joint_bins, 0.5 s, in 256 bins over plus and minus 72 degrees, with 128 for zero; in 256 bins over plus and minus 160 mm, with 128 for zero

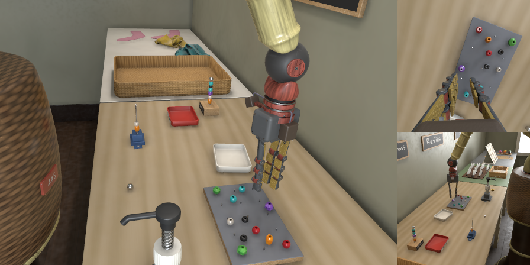R joints -15 43 34 76 1 27 68, 621 155 86, -1 0 -100, -81 -59 0, 28. Torso joints 411. Camera 471 -476 531, -1 88 -47, 100 4 5

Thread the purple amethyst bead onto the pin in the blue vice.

131 135 127 122 129 128 136 54 128
